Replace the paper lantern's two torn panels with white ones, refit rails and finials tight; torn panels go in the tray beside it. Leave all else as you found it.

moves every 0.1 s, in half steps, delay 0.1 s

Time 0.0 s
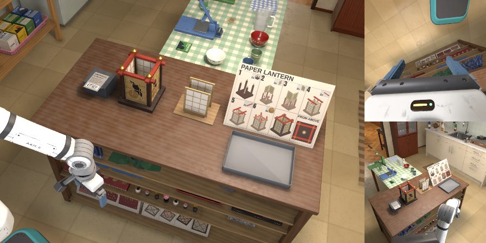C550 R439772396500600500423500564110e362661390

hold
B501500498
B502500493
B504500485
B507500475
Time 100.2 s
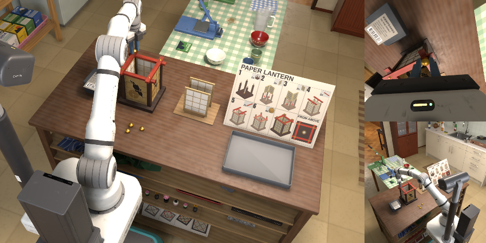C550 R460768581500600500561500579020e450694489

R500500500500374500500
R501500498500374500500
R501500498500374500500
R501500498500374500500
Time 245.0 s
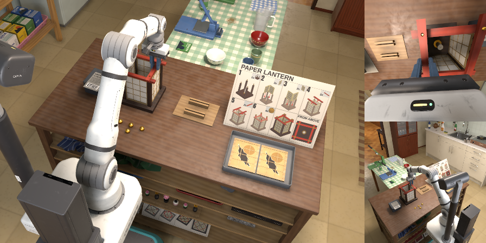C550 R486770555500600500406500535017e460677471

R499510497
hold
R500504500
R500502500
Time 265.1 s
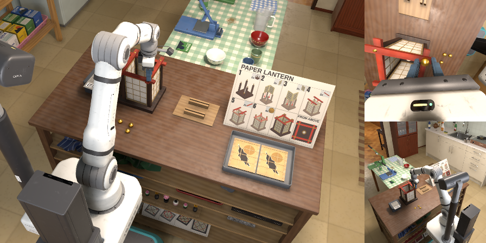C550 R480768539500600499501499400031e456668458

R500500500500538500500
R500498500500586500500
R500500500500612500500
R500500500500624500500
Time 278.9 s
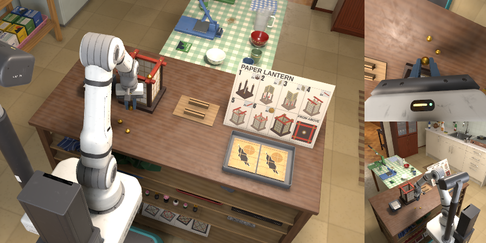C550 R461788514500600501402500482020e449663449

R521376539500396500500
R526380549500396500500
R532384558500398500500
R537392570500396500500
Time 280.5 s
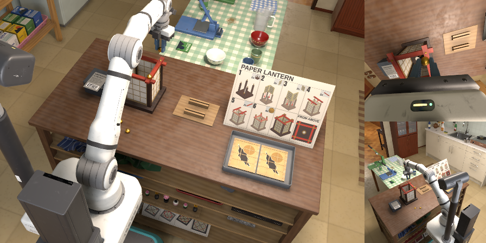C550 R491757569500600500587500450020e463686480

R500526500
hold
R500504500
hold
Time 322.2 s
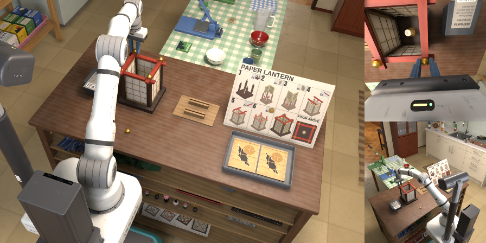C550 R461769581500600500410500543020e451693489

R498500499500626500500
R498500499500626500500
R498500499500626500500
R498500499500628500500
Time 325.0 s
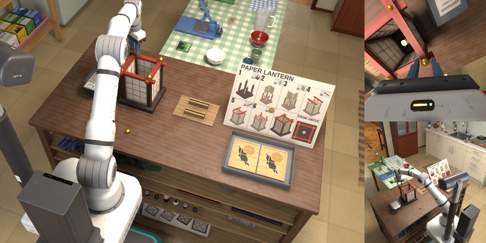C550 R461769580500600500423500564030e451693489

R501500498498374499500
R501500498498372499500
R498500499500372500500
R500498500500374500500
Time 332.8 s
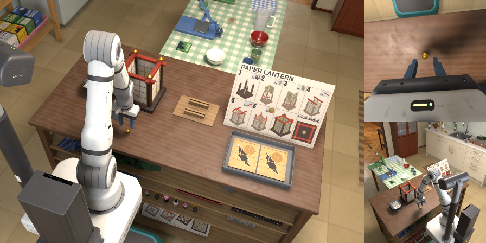C550 R456810503500600500405500532040e450668460

R502542501
R500532500
R500520500
R500508500
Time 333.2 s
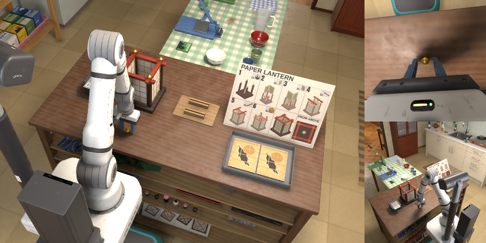C550 R457818503500600500405500532040e451673467

hold
hold
R500498500500500500460
hold
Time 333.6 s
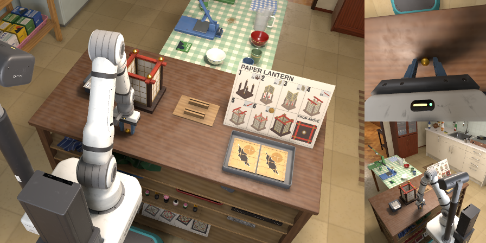C550 R457820503500600500405500532040e451674468

hold
hold
hold
hold
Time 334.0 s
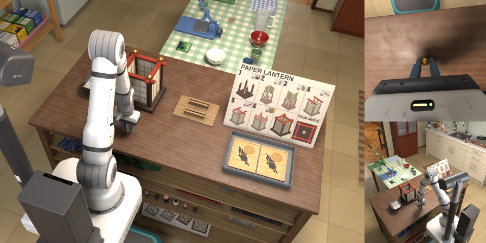C550 R457819503500600500405500532020e451674468

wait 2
R499482497
R500462500500496500500
R500438504500480500500
R497422512500458500500
R496416521500428500500
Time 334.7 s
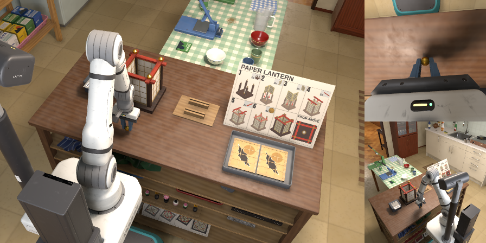C550 R457813503500600500404500527020e450670462

R495416527500404500500
R494420536498392499500
R495422539498388499500
R494424543500388500500
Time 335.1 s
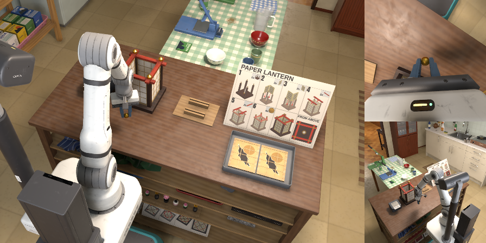C550 R456796509500600500405500468020e448663450

R493424545499388502500
R492426547500388500500
R493428550500388500500
R492430551500388500500
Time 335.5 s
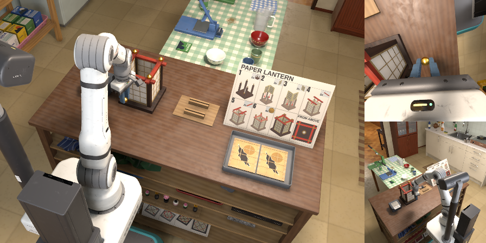C550 R454780518500600499456499410020e446661446

R492432554500388500500
R491434556500388500500
R491434556500388500500
R491436560500388500500
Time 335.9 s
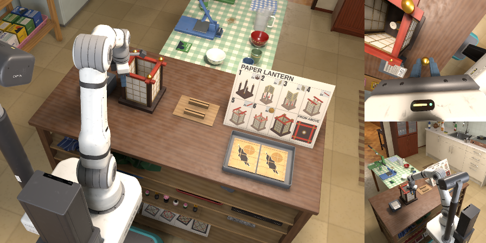C550 R452766528500600499532499405020e445662447

R489442564502392501500
R489452566502404501500
R490466565500422500500
R492496554500452500500
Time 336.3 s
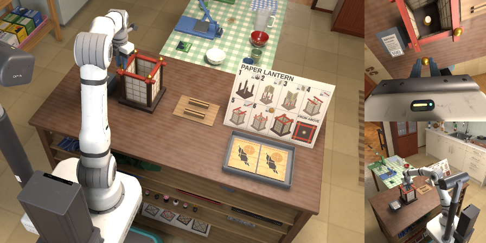C550 R450754541500600500588500452020e445664453

R493526541500478500500
R496544521
R499546509
R500536500
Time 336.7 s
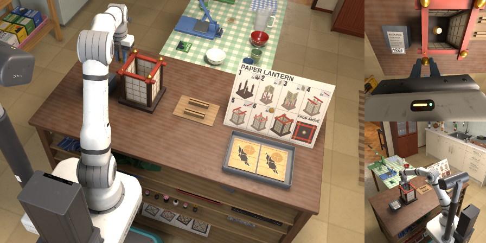C550 R449757550500600499596500473020e445669461

R500522500
R500510500
hold
hold
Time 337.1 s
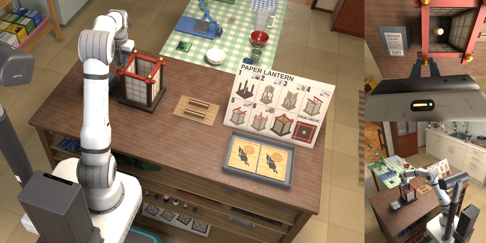C550 R449763550500600500596500473020e445670463

hold
hold
R500510500
R500520500
R500524500
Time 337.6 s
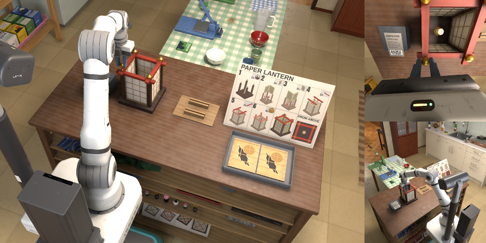C550 R449764550500600500596500473020e445670463

R500518500
hold
hold
hold
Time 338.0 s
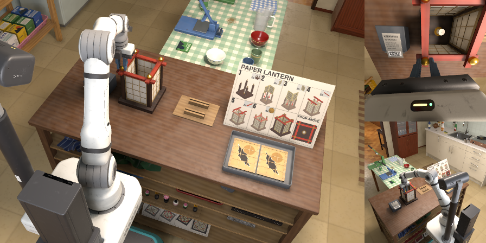C550 R449767550500600500596500473020e445671464

R498500499500528500500
R498500499500560500500
R498500499500594500500
R498500499500614500500
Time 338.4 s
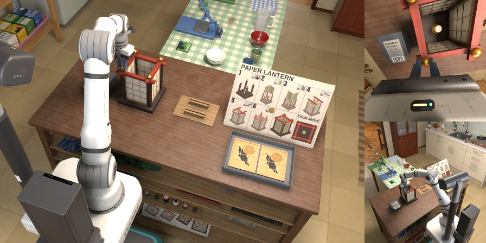C550 R449767550500600500586500448020e445671464

R498500499500624500500
R498500499500626500500
R498500499500626500500
R500500500500626500500
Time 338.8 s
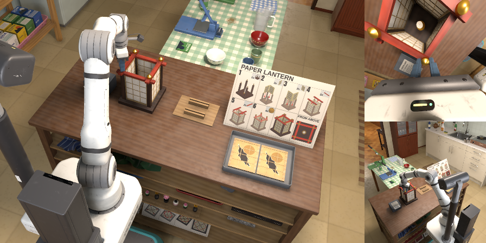C550 R449767550500600500516500401020e445671464

R500500500500626500500
R500500500500628500500
R500500500500628500500
R500500500500626500500
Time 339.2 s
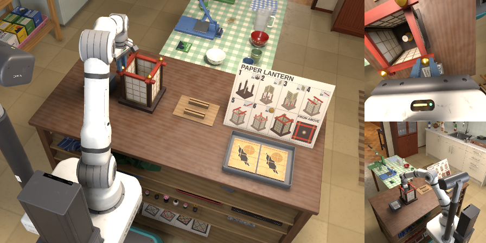C550 R449767550500600500434500425020e445671465

R500500500500626500500
R500500500500626500500
R501500498500628500500
R501500498500628500500
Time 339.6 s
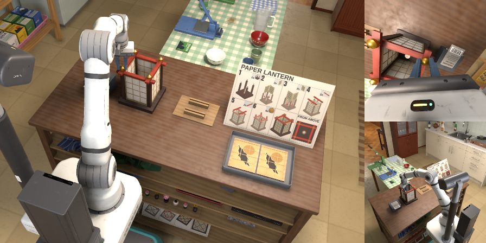C550 R449767550500600500400500503020e445671465

R501500498500626500500
R499500497500626500500
R499500497500626500500
R499500497500626500500
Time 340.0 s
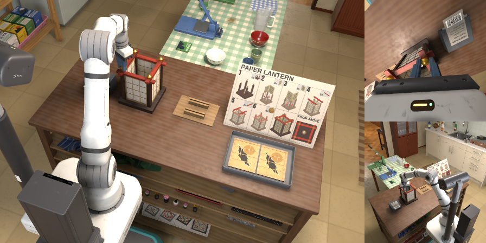C550 R449768550500600500439500580020e445671464

R499500497500626500500
R499500497500628500500
R499500497500628500500
R499500497500626500500
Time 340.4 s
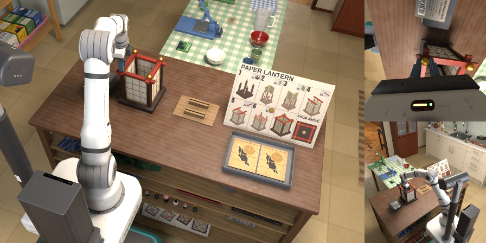C550 R449768550500600500524500597020e445671464

R498498499500626500500
R498496499500624500500
R498496499500608500500
R498494499500584500500
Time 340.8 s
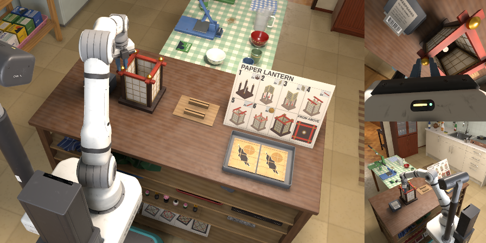C550 R449768550500600500589500545020e445671464

R498494499500548500500
hold
hold
R498494499500500500500
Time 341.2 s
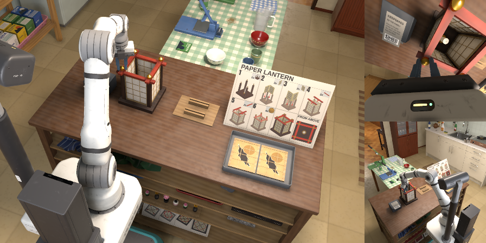C550 R449768550500600500598500517020e445671464

hold
R498496499500486500511
R500498500500460500500
R500500500500426500500
R500504500500398500500
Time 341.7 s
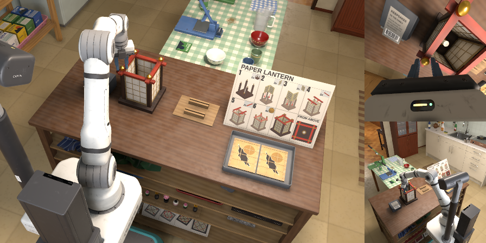C550 R449767550500600500594500534031e445671464

R500504500500380500500
R500500500500374500500
R501500498500374500500
R500500500500374500500
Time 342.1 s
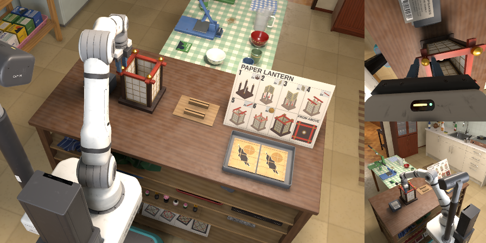C550 R449768550500600500538500592031e445671464

R500500500500374500500
R500498500500372500500
R500500500500372500500
R500500500500374500500
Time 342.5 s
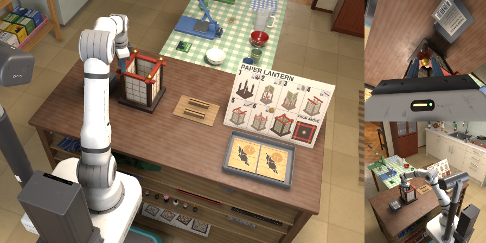C550 R449768550500600500452500588031e445671464

R500500500500374500500
R500498500500374500500
R501498498500374500500
R500500500500374500500
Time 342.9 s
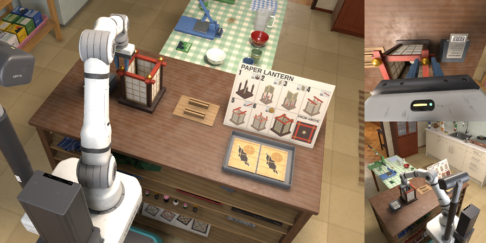C550 R449768550499600500402499519031e445671464

R500500500500372500500
R500500500501372498500
R499500497501374498500
R499500497500374500500
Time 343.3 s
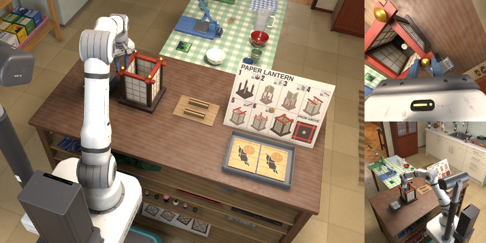C550 R449768550500600500423500436031e445671464

R500500500500374500500
R502500501500374500500
R500498500500384500500
R500498500500406500500
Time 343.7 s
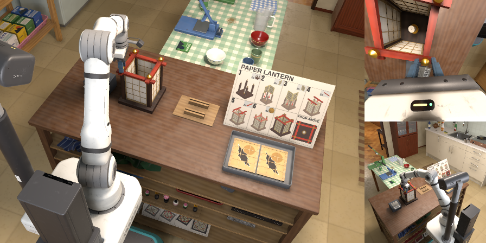C550 R449768550500600500500500400031e445671464

R500500500500452500468
R498500499500510500500
R498500499500564500500
R500500500500602500500
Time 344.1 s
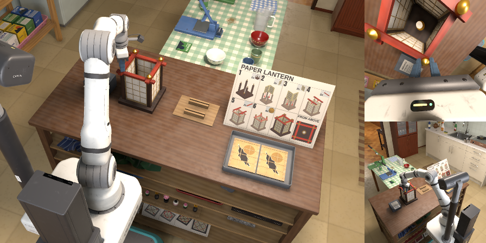C550 R449768550500600499520500402021e445671465

R500500500500620500500
R500500500500626500500
R500500500500628500500
R500500500500628500500
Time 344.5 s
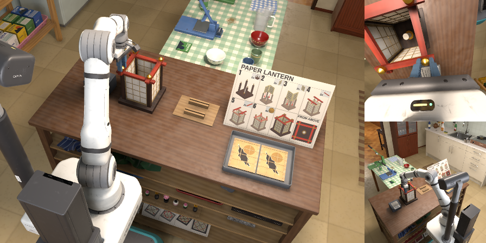C550 R449768550500600500442500419020e445671465

R500500500500626500500
R500500500500626500500
R500500500500626500500
R500500500500628500500
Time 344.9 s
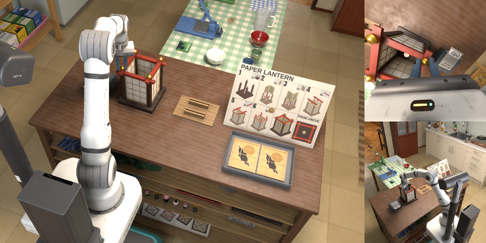C550 R449768550500600500400500494020e445671464

R500500500500628500500
R500500500500626500500
R500500500500626500500
R500500500500626500500
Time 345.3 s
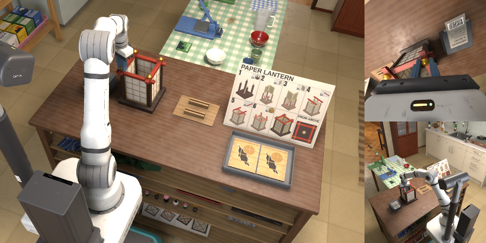C550 R449768550500600500432500573020e445671464

R500500500500628500500
R500500500500628500500
R500500500500626500500
R500500500500626500500
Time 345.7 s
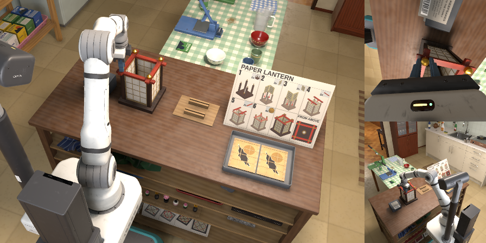C550 R449768550500600500514500599020e445671464

R500500500500626500500
R500500500500626500500
R500500500500616500500
R500500500500594500500
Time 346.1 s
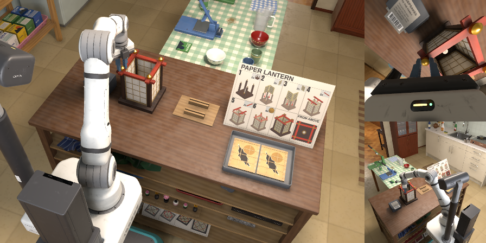C550 R449768550500600500585500552020e445671465

R500500500500562500500
R500500500500530500500
hold
hold
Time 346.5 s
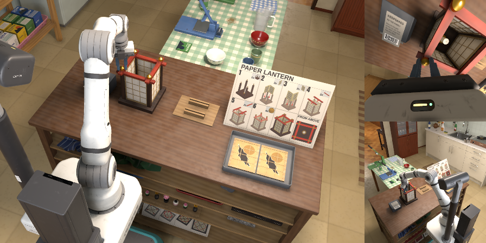C550 R449768550500600499599500517020e445671465

hold
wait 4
R500502500500474500510
R500502500500442500500
R500500500500408500500
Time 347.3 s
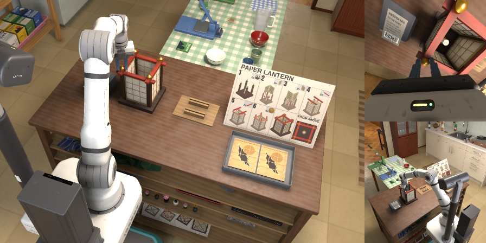C550 R449768550500600499596500528027e445671465

R500498500500388500500
R500498500500376500500
R500500500500374500500
R500500500499374502500
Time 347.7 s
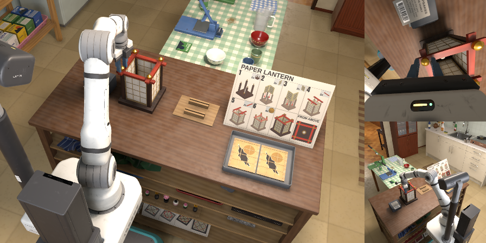C550 R449768550500600500548500588030e445671465

R501500498499374502500
R500500500500374500500
R498500499500372500500
R498498499500372500500
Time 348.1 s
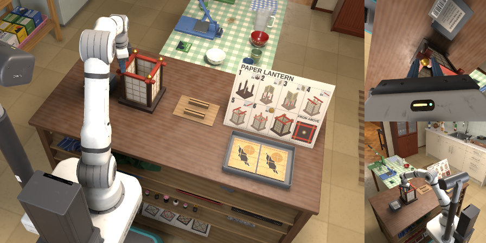C550 R449768550500600500463500593030e445671465

R500500500500374500500
R502500501500374500500
R500500500500374500500
R500498500500374500500
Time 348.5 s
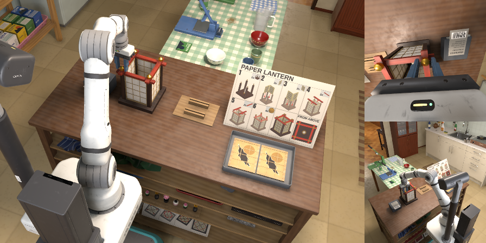C550 R449768550500600500404500530030e445671465

R501500498500374500500
R500500500500372500500
R500500500500372500500
R500498500500374500500
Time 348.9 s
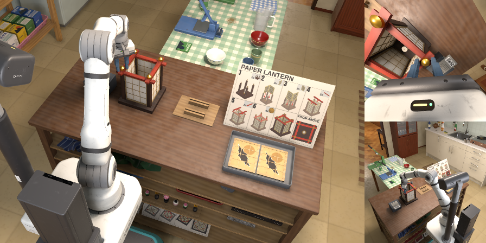C550 R449768550500600500417500445030e445671465

R500498500500374500500
R500500500500374500500
R498500499500376500500
R498500499500396500500
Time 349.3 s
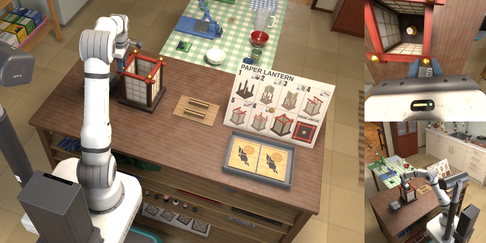C550 R449768550500600500490499401030e445671465

R501500498500424500469
R501500498500482500500
R500500500500538500500
R500500500500586500500
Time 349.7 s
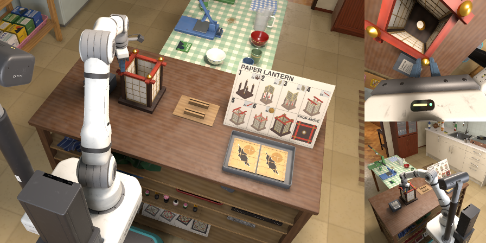C550 R449768550500600499526499403021e445671465

R500500500500612500500
R500500500500624500500
R500500500500628500500
R500500500500628500500
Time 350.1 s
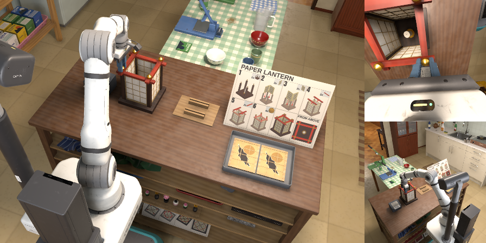C550 R449768550500600500451499413021e445671465

R500500500500626500500
R500500500500626500500
R500500500500626500500
R500500500500628500500
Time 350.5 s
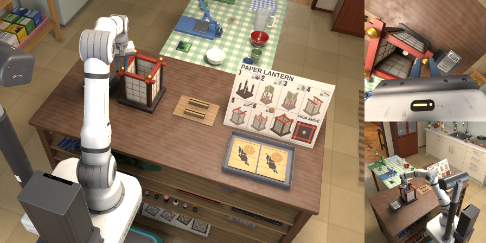C550 R449768550500600500401500483021e445671465

R500500500500628500500
R500500500500626500500
R500500500500626500500
R500500500500626500500
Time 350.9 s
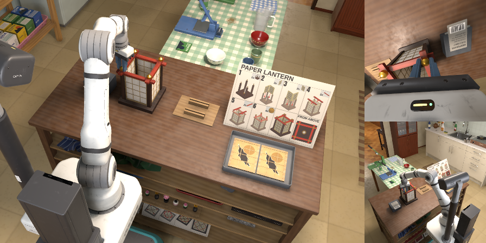C550 R449768550500600500424500565021e445671464

R500500500500628500500
R500500500500628500500
R500500500500626500500
R500500500500626500500
